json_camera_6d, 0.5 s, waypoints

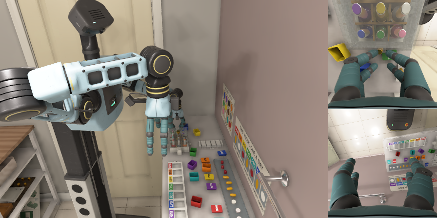R -8 79 658, 5 88 47, 15 -47 87, 112, tips 19 -66 131, 19 66 131, -19 66 131, -19 -66 131. L 83 114 1435, 6 89 46, -100 5 4, 14, tips 17 14 131, 19 -17 130, -19 -18 131, -19 19 131. Base. Camera 831, -5 -88 -46
{"right": {"position": [-0.008, 0.079, 0.658], "rotation": [-0.988, -0.023, 0.153, 0.145, -0.468, 0.872], "gripper": 0.112, "thumb": [0.019, -0.066, 0.131], "index": [0.019, 0.066, 0.131], "middle": [-0.019, 0.066, 0.131], "ring": [-0.019, -0.066, 0.131]}, "left": {"position": [0.083, 0.114, 1.435], "rotation": [-0.009, 0.462, -0.887, -0.998, 0.048, 0.035], "gripper": 0.014, "thumb": [0.017, 0.014, 0.131], "index": [0.019, -0.017, 0.130], "middle": [-0.019, -0.018, 0.131], "ring": [-0.019, 0.019, 0.131]}, "base": [0.000, 0.000, 0.000]}

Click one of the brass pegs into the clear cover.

{"right": {"position": [-0.008, 0.079, 0.659], "rotation": [-0.988, -0.023, 0.153, 0.146, -0.468, 0.872], "gripper": 0.112, "thumb": [0.019, -0.066, 0.131], "index": [0.019, 0.066, 0.131], "middle": [-0.019, 0.066, 0.131], "ring": [-0.019, -0.066, 0.131]}, "left": {"position": [0.082, 0.109, 1.432], "rotation": [-0.011, 0.467, -0.884, -0.999, 0.041, 0.034], "gripper": 0.018, "thumb": [0.018, 0.017, 0.131], "index": [0.019, -0.016, 0.131], "middle": [-0.019, -0.018, 0.131], "ring": [-0.019, 0.017, 0.131]}, "base": [0.000, 0.000, 0.000]}
